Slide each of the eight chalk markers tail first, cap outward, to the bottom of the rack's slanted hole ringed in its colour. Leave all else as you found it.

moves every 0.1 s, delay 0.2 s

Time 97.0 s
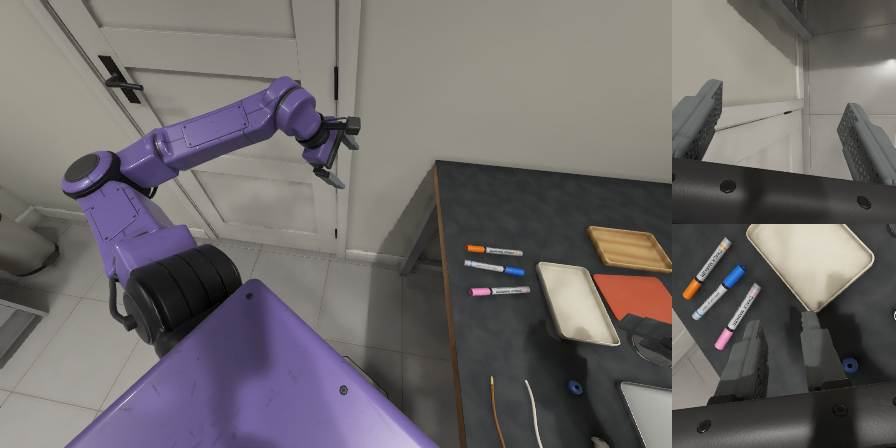C555 R619606271514583553574526438030e612565158 L507606366550583523467544416094e403578325 E540555

hold
hold
R498502507499499500511
R495505514498497499500
R491509525495490496500
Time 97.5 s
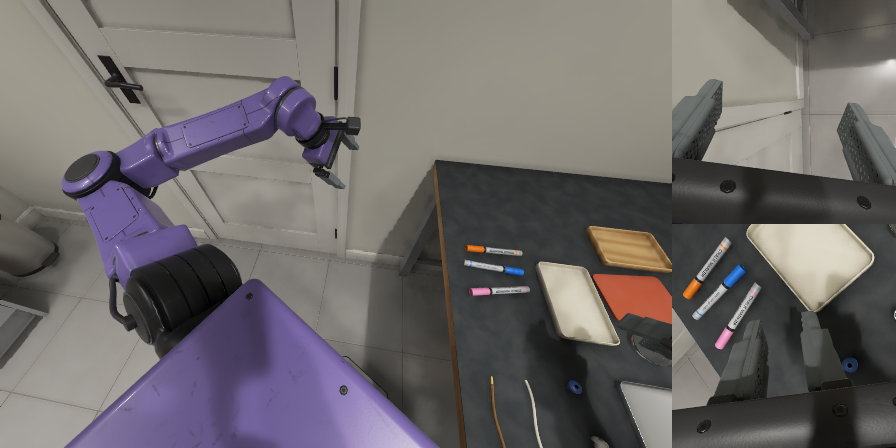C555 R619606272514583553574526438030e612564158 L507606366550583523467544416094e403578325 E540555

R488512532491483493500
R487513535486473490500
R486514536482465487500
R486514535480460486500
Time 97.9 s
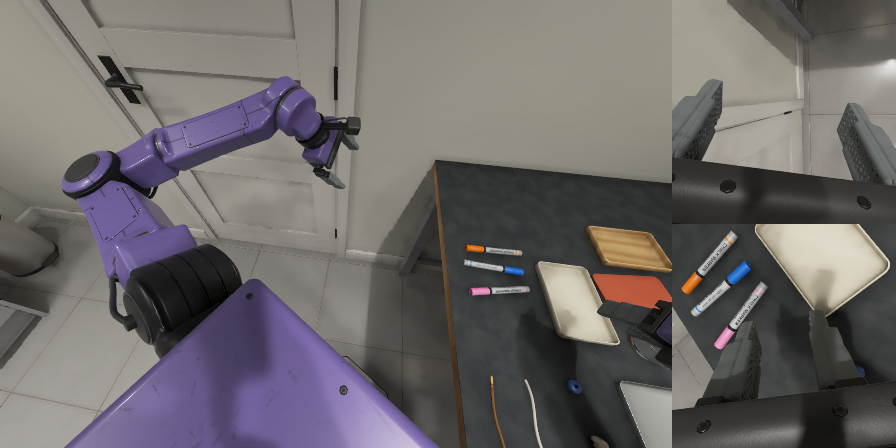C555 R617608278513586550580521444041e614554167 L507606366550583524467544416094e403578325 E540555

R486514534479458485500
R487514533478458485500
R488513533478457485500
R489512533478458485500
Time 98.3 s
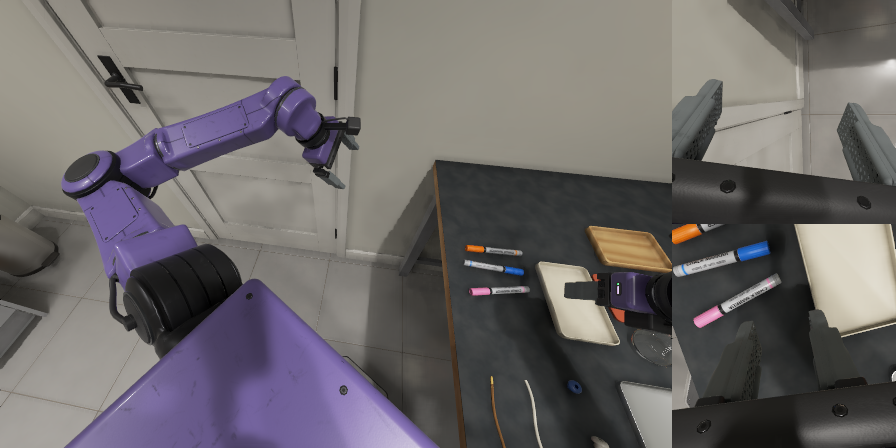C555 R612613290509594534598498480041e614540190 L507606366550583524467544416094e403578325 E540555

R489512533479458485500
R490512533479458484500
R490512533479458484500
R491512534478458484500
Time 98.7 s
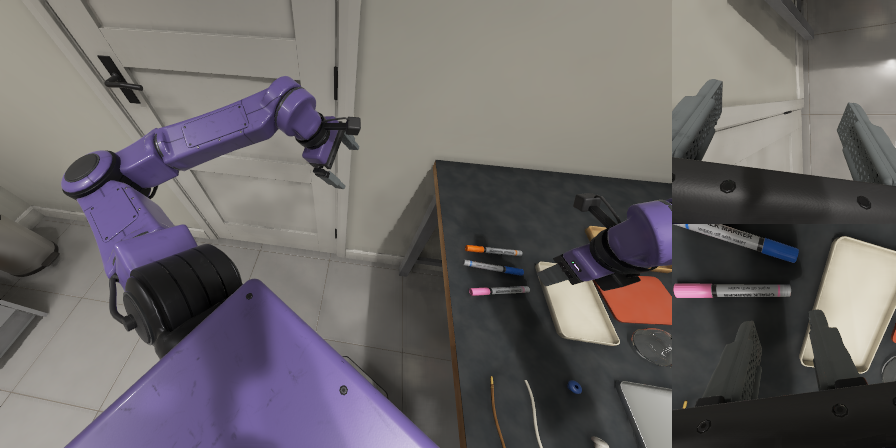C555 R609618301514598514593482532041e609535215 L507606366550583524467544416094e403578325 E540555

R491512535478458484500
R491511536478457484500
R491511536479458485500
R490512537481463486500
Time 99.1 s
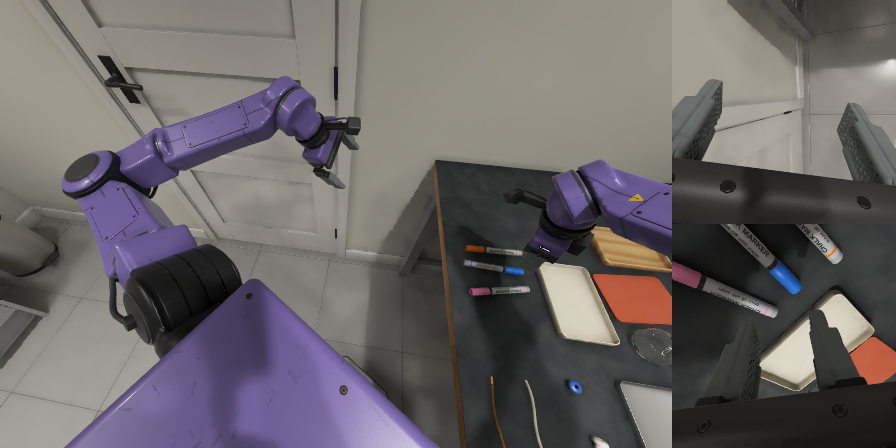C555 R606622312529596499563482576041e598536236 L507606366550583524467544416094e403578325 E540555

R490514537485470489500
R490517531490480492500
R490519523495488496500
R493518513498495498500
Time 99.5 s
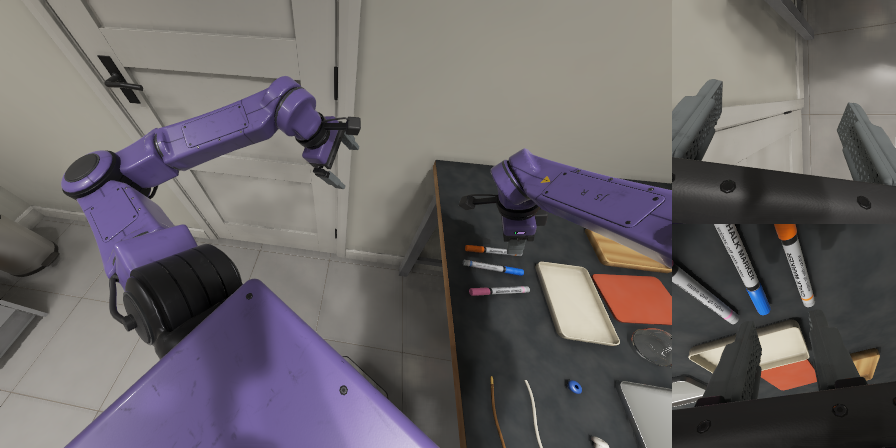C555 R602626325545589494521496598041e585543252 L507606366550583524467544416094e403578325 E540555

R495514506500498499500
R497509501
R499504500
hold
